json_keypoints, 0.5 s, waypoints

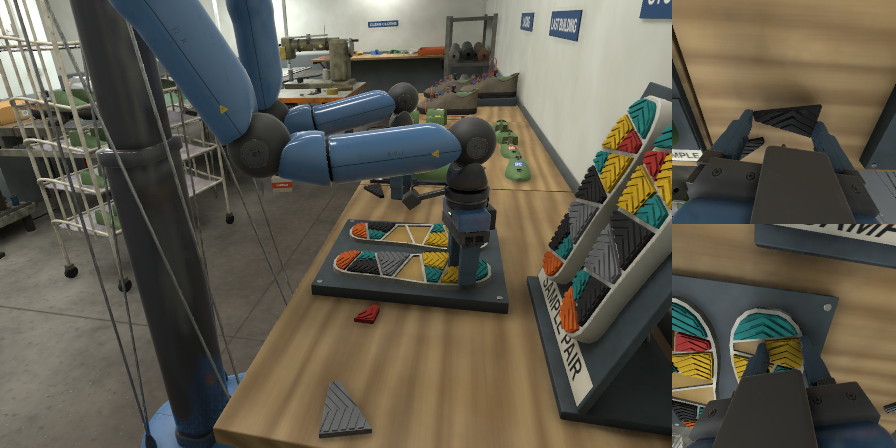R 545 -88 35, 1 0 -100, 31 -95 0, 46. L 393 302 37, 0 0 -100, -15 -99 0, 85. Base. Camera 525 -781 432, -25 88 -41, 97 26 -5
{"right": {"points": [544.3, -88.7, 154.6, 534.8, -57.1, 34.6, 555.6, -119.8, 34.6]}, "left": {"points": [393.3, 302.4, 157.3, 385.6, 250.4, 37.3, 401.1, 354.5, 37.4]}, "base": [0.0, 0.0, 0.000]}

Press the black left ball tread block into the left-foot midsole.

{"right": {"points": [545.5, -88.6, 156.3, 532.7, -50.1, 36.3, 558.2, -127.1, 36.3]}, "left": {"points": [393.6, 302.5, 163.0, 386.4, 254.5, 43.0, 400.7, 350.4, 43.0]}, "base": [0.0, -0.1, 0.000]}
